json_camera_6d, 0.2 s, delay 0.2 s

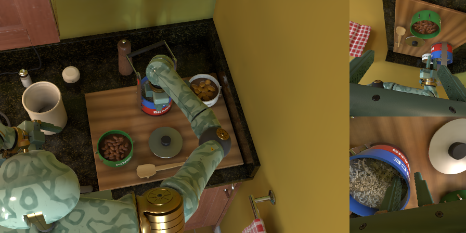R -56 -45 1592, -6 47 88, 17 87 -45, 24. L -330 91 1328, 65 20 73, -22 -87 44, 110. Base. Camera 1489, 5 -47 -88
{"right": {"position": [-0.056, -0.045, 1.592], "rotation": [0.984, -0.124, 0.129, 0.170, 0.875, -0.454], "gripper": 0.024}, "left": {"position": [-0.330, 0.091, 1.328], "rotation": [-0.722, 0.449, 0.526, -0.223, -0.871, 0.437], "gripper": 0.110}, "base": [0.000, 0.000, 0.000]}

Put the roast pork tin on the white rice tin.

{"right": {"position": [-0.071, -0.022, 1.548], "rotation": [0.982, -0.131, 0.133, 0.178, 0.875, -0.451], "gripper": 0.034}, "left": {"position": [-0.330, 0.091, 1.328], "rotation": [-0.722, 0.449, 0.526, -0.223, -0.871, 0.437], "gripper": 0.110}, "base": [0.000, 0.000, 0.000]}
